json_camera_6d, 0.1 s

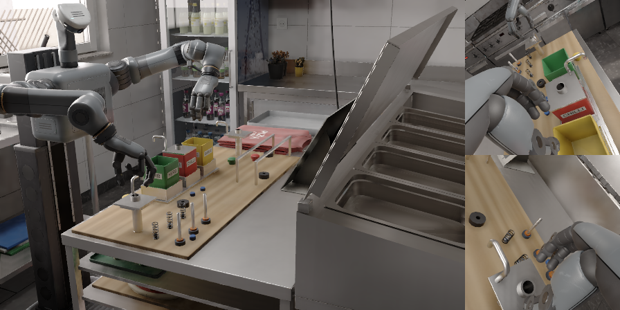R -263 68 1394, 2 95 31, 100 -4 8, 48, tips 17 16 124, 27 81 125, 6 80 125, -13 40 67. L -116 -139 1807, -7 94 32, 22 -30 93, 36, tips 17 -20 123, 26 -73 124, 6 -73 125, -13 -40 67. Base. Camera 649, -2 -95 -31
{"right": {"position": [-0.263, 0.068, 1.394], "rotation": [-0.085, -0.305, 0.948, 0.996, -0.044, 0.076], "gripper": 0.048, "thumb": [0.017, 0.016, 0.124], "index": [0.027, 0.081, 0.125], "middle": [0.006, 0.080, 0.125], "ring": [-0.013, 0.040, 0.067]}, "left": {"position": [-0.116, -0.139, 1.807], "rotation": [-0.973, -0.133, 0.190, 0.223, -0.299, 0.928], "gripper": 0.036, "thumb": [0.017, -0.020, 0.123], "index": [0.026, -0.073, 0.124], "middle": [0.006, -0.073, 0.125], "ring": [-0.013, -0.040, 0.067]}, "base": [0.000, 0.000, 0.000]}

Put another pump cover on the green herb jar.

{"right": {"position": [-0.263, 0.080, 1.397], "rotation": [-0.080, -0.303, 0.950, 0.996, -0.052, 0.067], "gripper": 0.047, "thumb": [0.017, 0.015, 0.124], "index": [0.027, 0.080, 0.125], "middle": [0.006, 0.079, 0.125], "ring": [-0.013, 0.041, 0.067]}, "left": {"position": [-0.085, -0.156, 1.845], "rotation": [-0.990, -0.086, 0.115, 0.137, -0.313, 0.940], "gripper": 0.036, "thumb": [0.017, -0.020, 0.123], "index": [0.026, -0.073, 0.124], "middle": [0.006, -0.073, 0.125], "ring": [-0.013, -0.040, 0.067]}, "base": [0.000, 0.000, 0.000]}
